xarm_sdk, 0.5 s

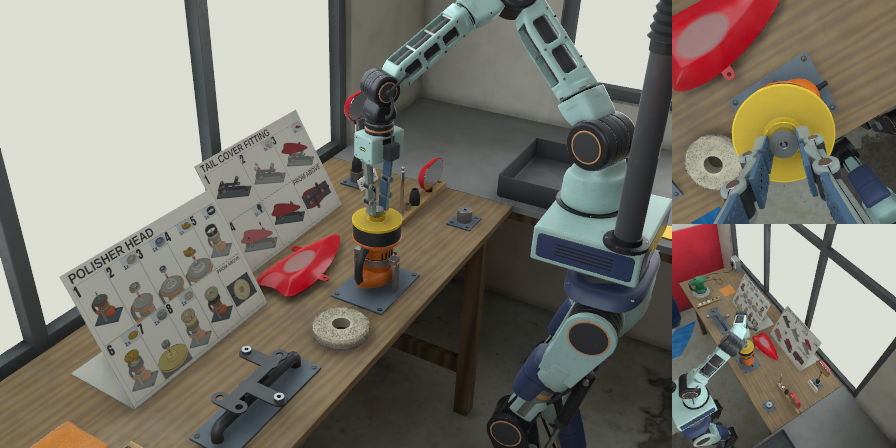R 455 195 231, 1 -1 -100, -31 -95 0, 27. Base. Camera -304 1548 1093, 47 -72 -51, -84 -54 -1
arm.set_servo_cartesian([455.4, 195.4, 231.5, 179.9, -0.7, -17.8])
arm.set_gripper_position(168)
base.move(0.0, 0.0, 0.0)

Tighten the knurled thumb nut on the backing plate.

arm.set_servo_cartesian([455.4, 195.4, 231.5, 179.9, -0.6, -23.4])
arm.set_gripper_position(132)
